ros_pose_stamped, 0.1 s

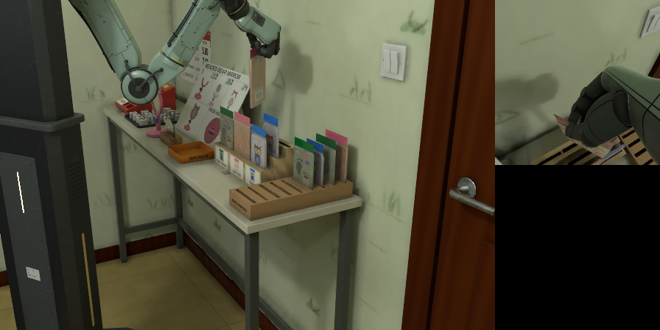R 438 -378 1239, 57 30 -77, 22 -95 -21, 0, tips 20 38 149, 27 52 140, 6 52 137, -13 49 80. Base. Camera -1076 -1073 1472, 84 42 -34, 44 -90 -1
pose: {position: {x: 0.4384, y: -0.3775, z: 1.2392}, orientation: {x: -0.937, y: -0.071, z: -0.313, w: 0.138}}
gripper: {position: 0.0000}
thumb: {thumb_x: 0.0198, thumb_y: 0.0383, thumb_z: 0.1493}
index: {index_x: 0.0270, index_y: 0.0517, index_z: 0.1399}
middle: {middle_x: 0.0064, middle_y: 0.0524, middle_z: 0.1366}
ring: {ring_x: -0.0134, ring_y: 0.0486, ring_z: 0.0798}
base: {forward: 0.0000, left: 0.0000, turn_left: 0.000}

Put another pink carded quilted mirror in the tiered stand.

pose: {position: {x: 0.4643, y: -0.3568, z: 1.2181}, orientation: {x: -0.911, y: -0.216, z: -0.298, w: 0.184}}
thumb: {thumb_x: 0.0217, thumb_y: 0.0582, thumb_z: 0.1435}
index: {index_x: 0.0261, index_y: 0.0430, index_z: 0.1345}
middle: {middle_x: 0.0067, middle_y: 0.0460, middle_z: 0.1319}
ring: {ring_x: -0.0134, ring_y: 0.0487, ring_z: 0.0799}
